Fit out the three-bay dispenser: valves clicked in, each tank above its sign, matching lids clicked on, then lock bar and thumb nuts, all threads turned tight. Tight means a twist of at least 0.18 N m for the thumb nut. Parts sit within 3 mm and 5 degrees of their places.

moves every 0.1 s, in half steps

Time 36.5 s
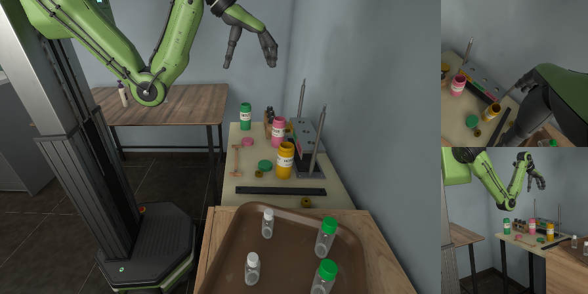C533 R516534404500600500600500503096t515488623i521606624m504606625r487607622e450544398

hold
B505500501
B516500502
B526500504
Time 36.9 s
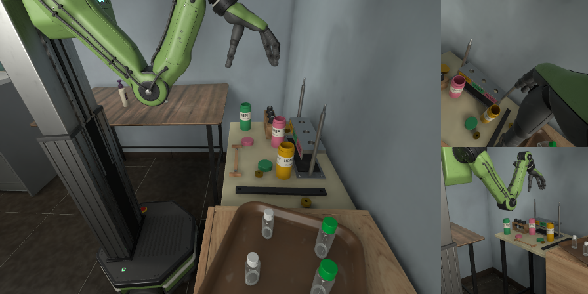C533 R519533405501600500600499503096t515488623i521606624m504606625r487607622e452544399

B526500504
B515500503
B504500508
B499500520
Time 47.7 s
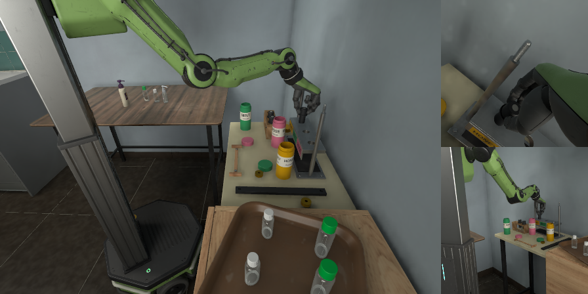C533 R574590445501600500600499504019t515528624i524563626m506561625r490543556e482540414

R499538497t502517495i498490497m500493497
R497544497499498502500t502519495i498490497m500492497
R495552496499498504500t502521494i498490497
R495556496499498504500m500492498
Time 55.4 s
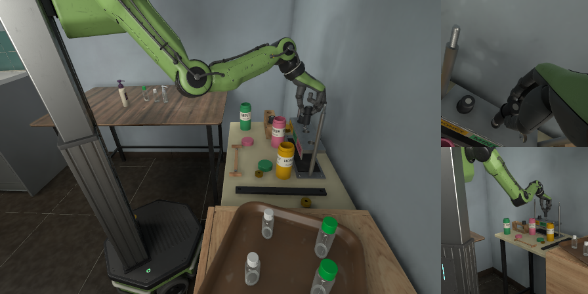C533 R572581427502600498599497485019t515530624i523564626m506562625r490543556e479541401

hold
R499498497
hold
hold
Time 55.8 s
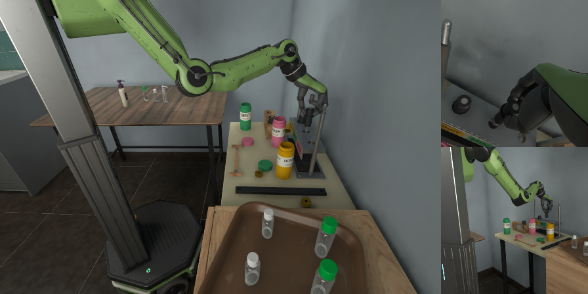C533 R572582426503600498599497485019t515530624i523564626m506562625r490543556e479541401

R499510497504504499500t501519494i499488496m500492497
R497522497506508500500t501520494i499487496
R497536497t501521493i498487496m500491496
R500542500503498499500t502521493
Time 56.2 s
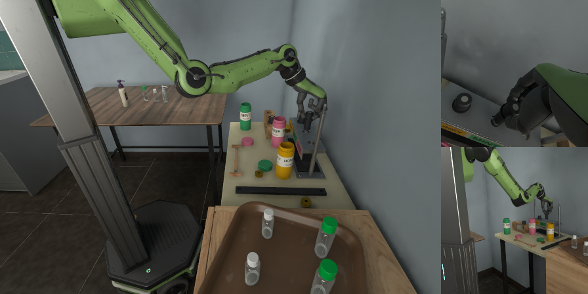C533 R572586425503600501598498481018t514530624i524563625m506562625r490543556e478542400

R499542502t503521493
R499536502500496500500
R496538499
R499540496499496502500
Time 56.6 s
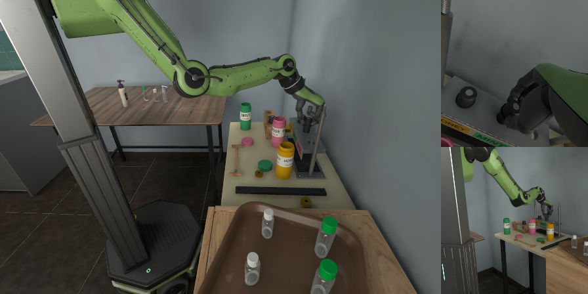C533 R572591426504600502599496484018t514530624i524564625m506562624r490543556e478542401

R497550495
R495558494499498504500
R497556495499496504500
R495548496
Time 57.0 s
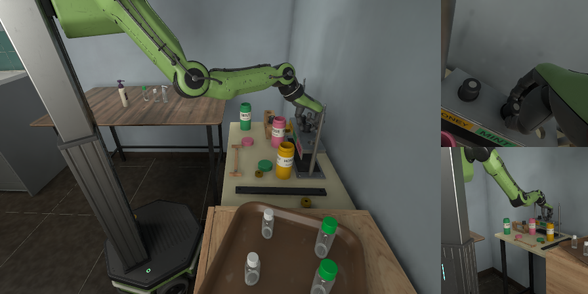C533 R572598426504600501599496486018t514529624i524563625m506561623r490543556e477543402

R495536496
hold
hold
hold
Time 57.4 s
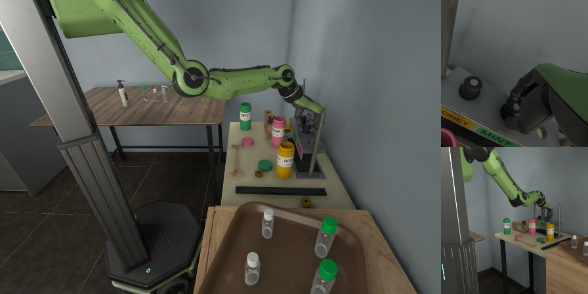C533 R572598426505600502599496487018t514529624i524562625m505561623r490543556e477543402

R495530496t502511497i499495498m500496499
R497524497t500501500i500500501m500499500
R499518497t500498500i500501500m500501500
R499510497499502504500t500497500i500503500m500503501
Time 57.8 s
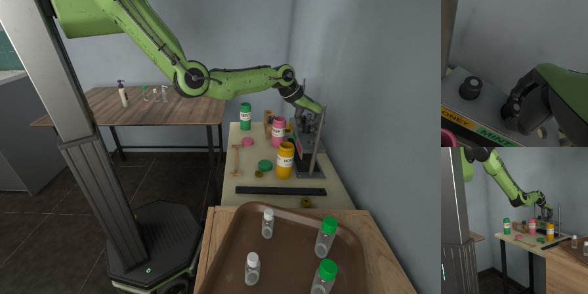C533 R572598426504600501599496487020t513527624i524563626m505561622r490543556e477543402

R498504499t500497500i500504500m500505501
R500500500t501493500i500510500m500511502r500499502
R500498500t501492500i500511500m501514503r500499505
Rt501495501i500506500m501515504r500498506
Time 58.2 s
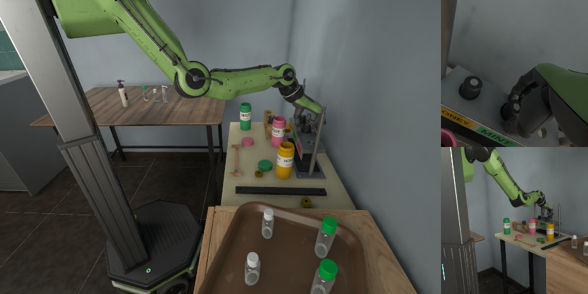C533 R572598426503600501599498486036t514521624i524573625m506570624r490542558e477543402

Rt501499500m501505501r500498506
Rt501501500m500499500r500499505
R500496500500502500500
R500476500500504500500
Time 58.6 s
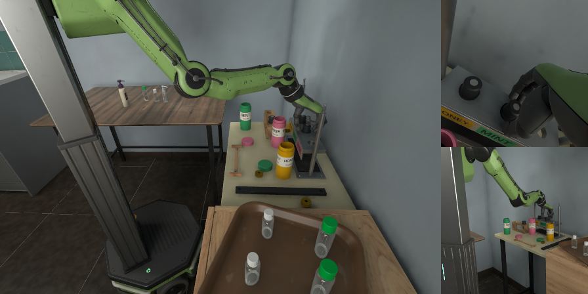C533 R572598426502600501599498486040t515520624i524574625m506574625r490540565e477543402

R499458502500504500500i500499500
R493458510
R483472522500494500500
R470482541497484501500
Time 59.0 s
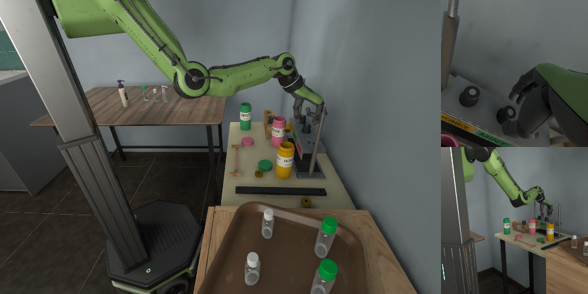C533 R570590428503600501599497486039t515520624i524573625m506574625r490540566e476543401

R461486557493474502500
R460490563491468501500
R463494560491468501500
R466498556491468501500
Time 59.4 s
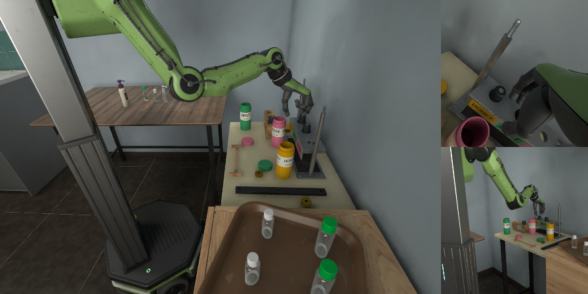C533 R563588439502600496600498506039t515520624i524573625m506574625r490540566e472547406

R469500553491468501500
R469504553491468501500
R468506557492468500500
R466510561492466498500
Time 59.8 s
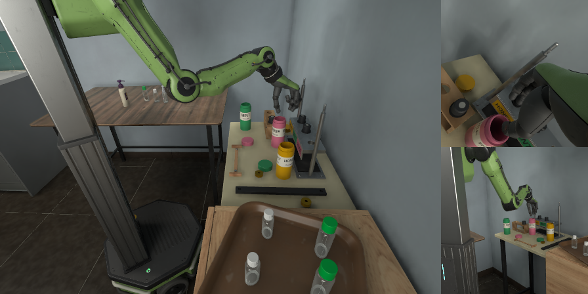C533 R556588450503599490596500529039t515520624i524573625m506574625r490540566e468549411

R468514563494466498500
R470520562496472499500
R473522559498478499500
R482516536500486500500
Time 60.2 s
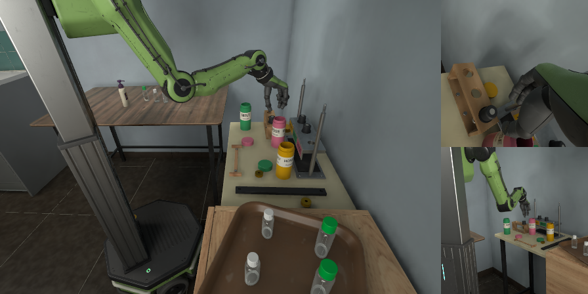C533 R550592462507599488587500549039t515520624i524573625m506574625r490540566e464551419

R493506515
hold
hold
R500522500
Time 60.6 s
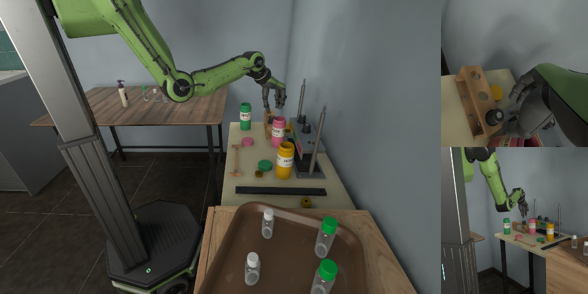C533 R549593464507599488586500551039t515520624i524573625m506574625r490540566e463551420

R500544500
R498554499499498502500
R500548500t500503500i500498500m500498500
R500536500t500504500i500497500
